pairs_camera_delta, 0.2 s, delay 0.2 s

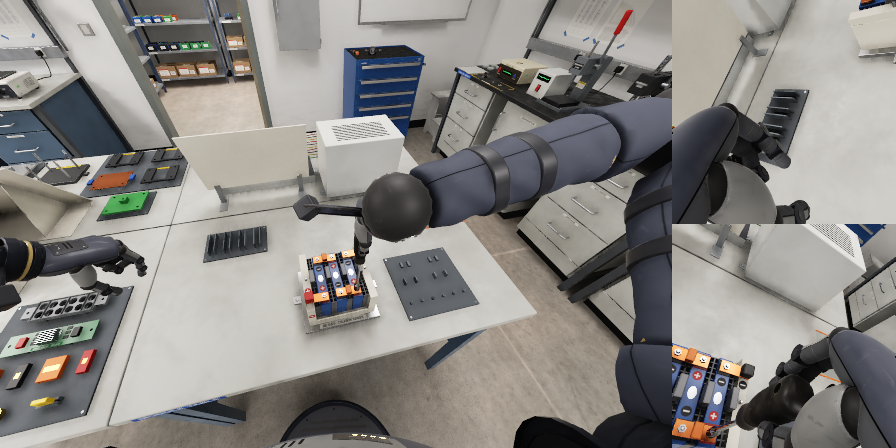R 55 35 469, -1 67 74, 7 -74 67, 24, tips 17 26 124, 24 66 126, 6 63 124, -10 43 56, -22 42 51. L -418 113 479, 0 67 74, -53 63 -57, 19, tips 15 -23 125, 16 -70 125, 6 -43 74, -10 -40 66, -21 -39 59. Base. Camera 674, 0 -67 -74

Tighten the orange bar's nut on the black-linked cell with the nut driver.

R: position x=+0 y=+1 z=+0 rotation rx=-0.6 ry=+23.2 rz=+25.7 grip=-15 thumb thumb_x=+4 thumb_y=+23 thumb_z=-7 index index_x=-2 index_y=-15 index_z=-4 middle middle_x=+0 middle_y=-7 middle_z=-2 ring ring_x=+0 ring_y=+0 ring_z=+0 little little_x=+0 little_y=+0 little_z=+0 | L: position x=+0 y=+0 z=+0 grip=-1 thumb thumb_x=+0 thumb_y=+0 thumb_z=+0 index index_x=+0 index_y=+0 index_z=+0 middle middle_x=+0 middle_y=-1 middle_z=+0 ring ring_x=+0 ring_y=+0 ring_z=+0 little little_x=+0 little_y=+0 little_z=+0 | base forward=+0 left=+0 turn_left=+0.0
